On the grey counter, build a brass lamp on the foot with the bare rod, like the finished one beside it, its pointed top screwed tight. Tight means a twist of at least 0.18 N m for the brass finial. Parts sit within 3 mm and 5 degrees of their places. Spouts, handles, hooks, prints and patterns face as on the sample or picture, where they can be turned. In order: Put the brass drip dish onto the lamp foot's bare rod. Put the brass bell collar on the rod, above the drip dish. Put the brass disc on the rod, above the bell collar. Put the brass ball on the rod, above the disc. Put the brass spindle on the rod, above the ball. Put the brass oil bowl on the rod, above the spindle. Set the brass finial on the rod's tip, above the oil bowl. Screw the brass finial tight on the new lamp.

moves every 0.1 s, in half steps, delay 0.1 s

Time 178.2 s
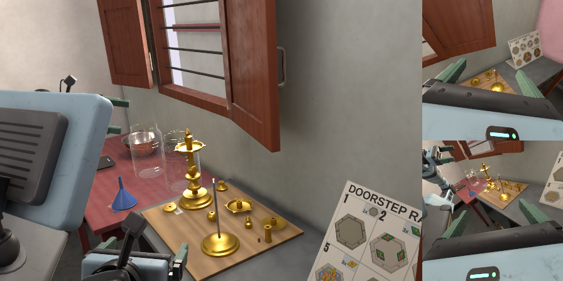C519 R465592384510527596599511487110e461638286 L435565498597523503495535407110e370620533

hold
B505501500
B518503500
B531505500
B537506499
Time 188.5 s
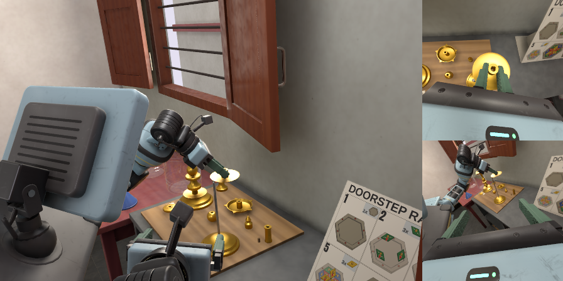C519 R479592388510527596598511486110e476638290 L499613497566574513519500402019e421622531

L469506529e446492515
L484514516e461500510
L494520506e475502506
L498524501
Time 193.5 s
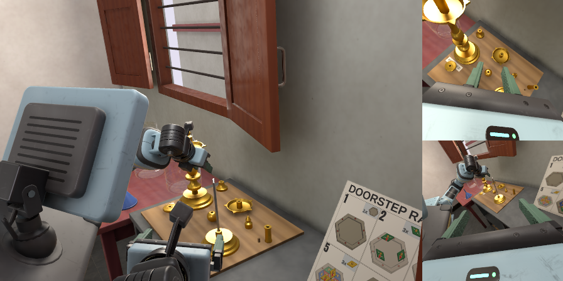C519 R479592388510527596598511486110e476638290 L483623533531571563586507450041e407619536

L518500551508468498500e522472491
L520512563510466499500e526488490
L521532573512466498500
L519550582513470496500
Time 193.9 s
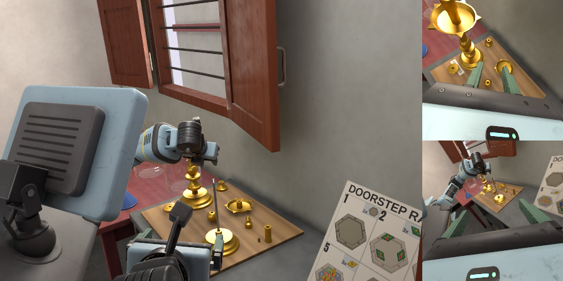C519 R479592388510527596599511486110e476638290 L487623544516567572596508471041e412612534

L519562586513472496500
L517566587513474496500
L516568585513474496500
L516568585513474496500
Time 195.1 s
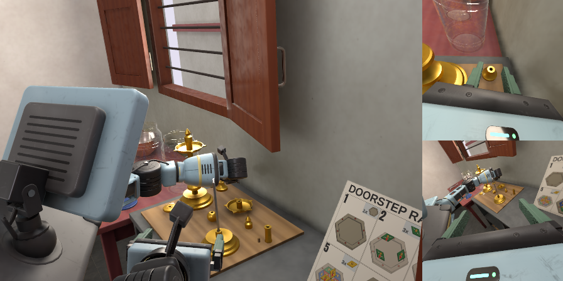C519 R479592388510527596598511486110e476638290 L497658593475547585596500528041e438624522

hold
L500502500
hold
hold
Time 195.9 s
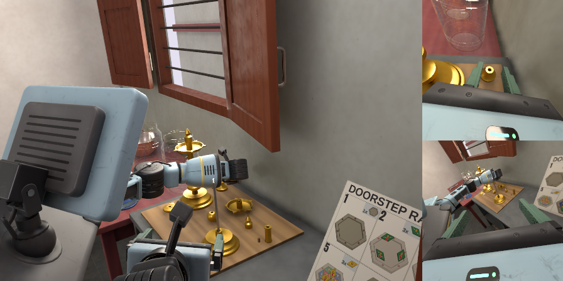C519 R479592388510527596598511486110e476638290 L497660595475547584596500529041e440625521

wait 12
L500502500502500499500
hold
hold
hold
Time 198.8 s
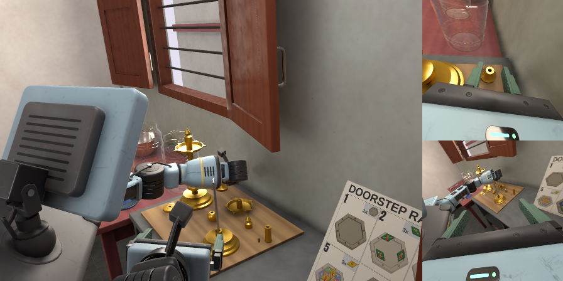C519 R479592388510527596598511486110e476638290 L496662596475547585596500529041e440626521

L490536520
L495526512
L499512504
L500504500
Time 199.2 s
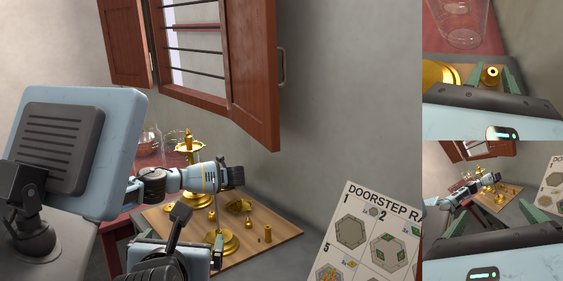C519 R479592388510527596598511486110e476638290 L494669600474547584596500529041e441630519

hold
L500500500500500500468
hold
hold
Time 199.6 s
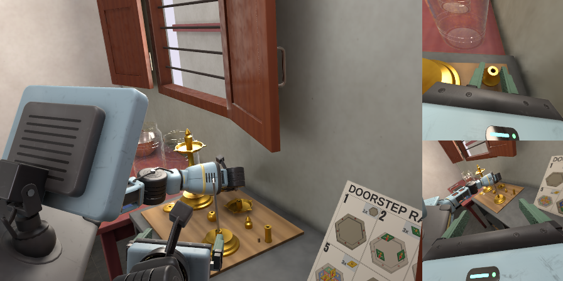C519 R479592388510527596598511486110e476638290 L494670600475547584596500529027e441630519

hold
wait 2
L503488497
L508472491
L512448479501502502500
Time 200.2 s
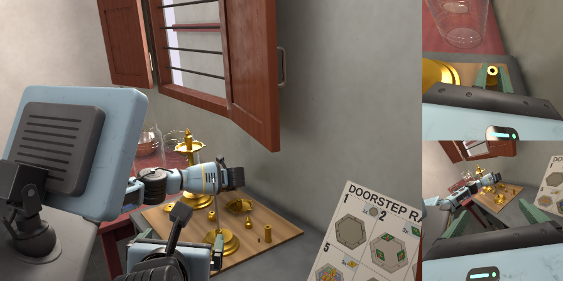C519 R479592388510527596598511486110e476638290 L495669600475547584596500529022e441630519

L517432467503506501500
L516426451502512499500
L513430435500516500500
L510428426500520500500
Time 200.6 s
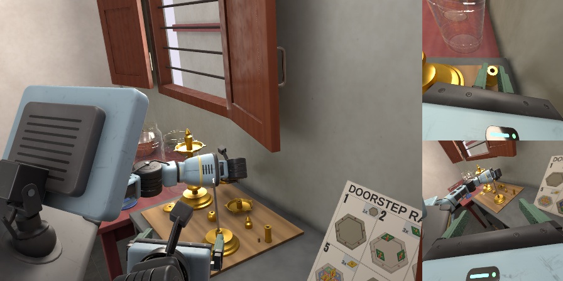C519 R479592388510527596598511487110e476638290 L498657593478547586597500524022e436623523

L513426421500522500500
L512424419500522500500
L512424417500524500500
L507424416500526500500
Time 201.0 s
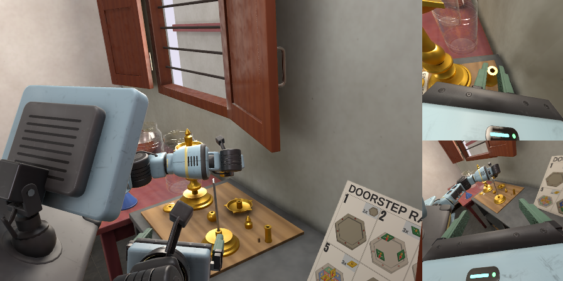C519 R479592388510527596599511487110e476638290 L500641577492547588600501509022e428618528

L503424415500528500500
Re500498500 L501424416500530500500e475472508
L497424417500532500500
L492424414500534500500
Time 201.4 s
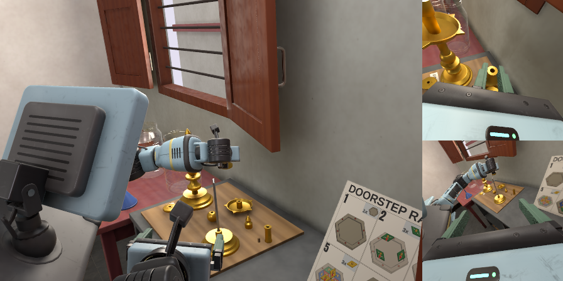C519 R479592388510527596599511487110e476638290 L501625559511547588599500488022e422613531

L490424415500534500500
L488432409500536500500
L485440406500538500500
L483458399500536500500
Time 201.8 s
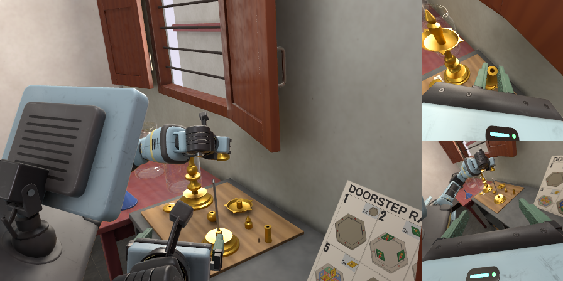C519 R479592388510527596599511487110e476638290 L499610540533547582593500463022e418608532

L481476393500534500500e497484499
L480494391500532500500e503486497
L478506396498528501500e509490495
L482514417498522501500e511494494
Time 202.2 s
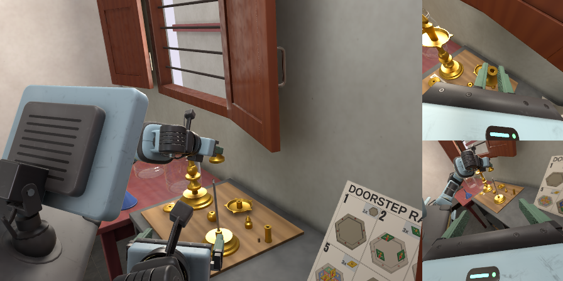C519 R479592388510527596598511487110e476638290 L494604518552547571581501441022e417605532

L488516441500514500500
L494520466500508500500
L500524485
L501518497
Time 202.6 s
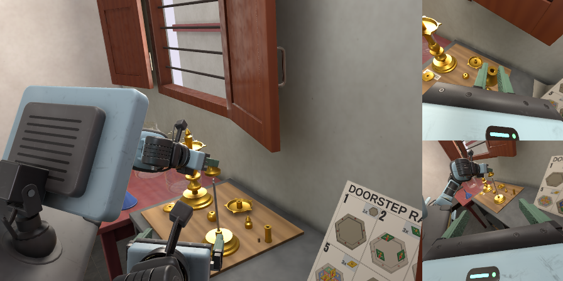C519 R479592388510527596598511486110e476638290 L492608505560547565573501432022e419605531

L500506500
hold
hold
L502506499
L504514499
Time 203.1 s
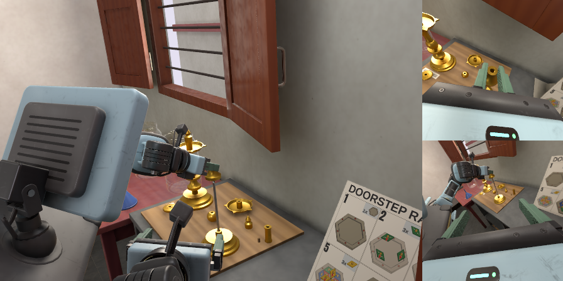C519 R479592388510527596598511486110e476638290 L492611504560547564573500432022e419606531

L502520499
L500518500
hold
L500502500
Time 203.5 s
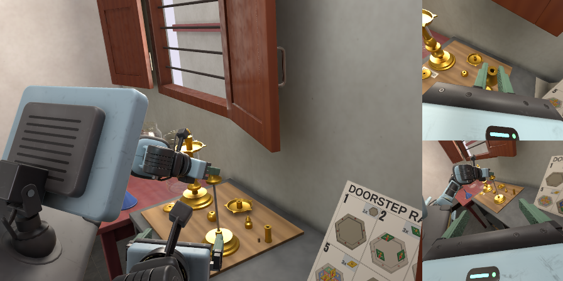C519 R479592388510527596599511486110e476638290 L492614504560547565573501432022e419607531

hold
hold
L500512500
L500528500
L500554500
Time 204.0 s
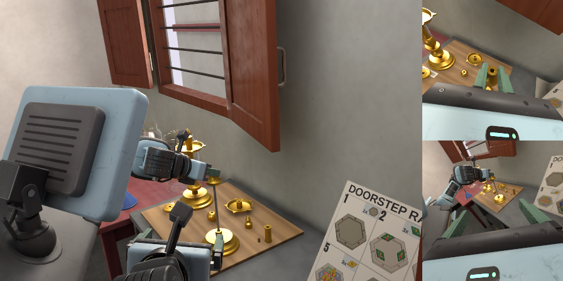C519 R479592388510527596598511486110e476638290 L492615504560547565573500432022e418608532

L500574500
L500592500499502498500e487528506
L500596500
L500598500
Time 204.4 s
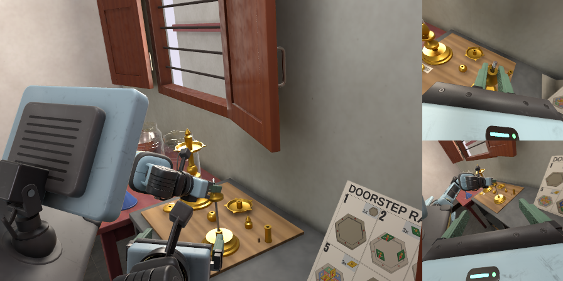C519 R479592388510527596598511486110e476638290 L492631504561547564573500431022e417613533

L499596498
L499584498
L499568498
L497546499
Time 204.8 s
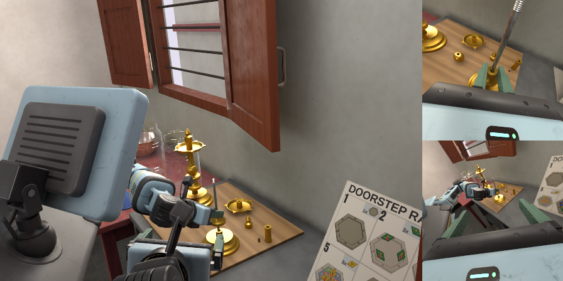C519 R479592388510527596598511486110e476638290 L492651505561546564573500431022e416621533

L498526501e502500499
L500510500e502498499
Le502498499
hold
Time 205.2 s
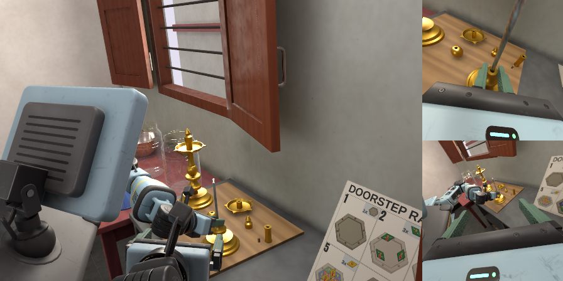C519 R479592388510527596599511486110e476638290 L492656505561545565573500431022e417622533

hold
L500512500497500503521
hold
hold
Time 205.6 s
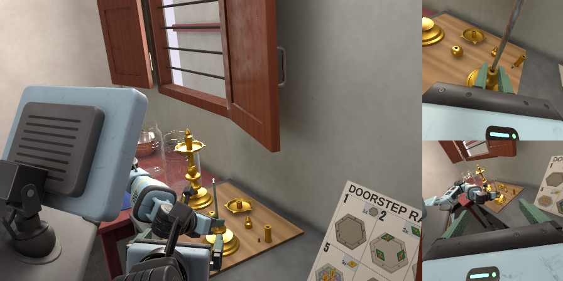C519 R479592388510527596599511486110e476638290 L492657504561546564573500431026e417622533

hold
L497498499
L492492494
L488484487
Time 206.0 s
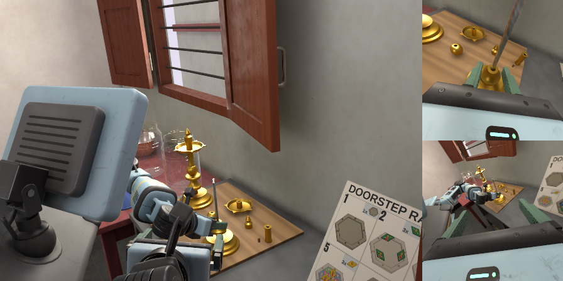C519 R479592388510527596598511486110e476638290 L492658504561547564573500431043e417622533

L484470482
L484460484499500503532
L497448499497500505500
L514438517494498506500
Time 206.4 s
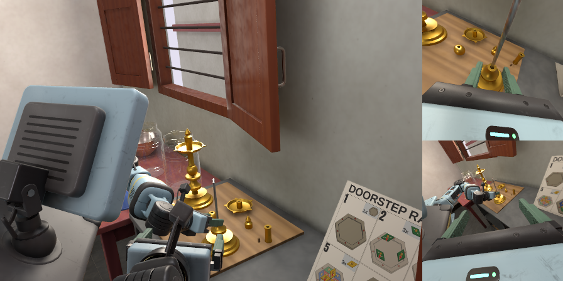C519 R479592388510527596598511486110e476638290 L489652501560548564573500431051e418621533

L525424532492498509500
L528414537490498509500
L527414540490498509500
L524422543490500509500
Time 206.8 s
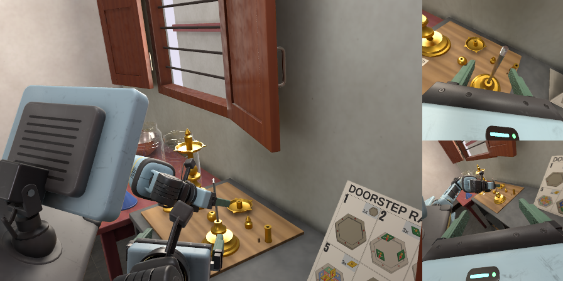C519 R479592388510527596598511486110e476638290 L493636507557555561573500432075e415615533

L510442551490500509500
L493464563490498509500
L473488575492498509500
L459508582492500507500
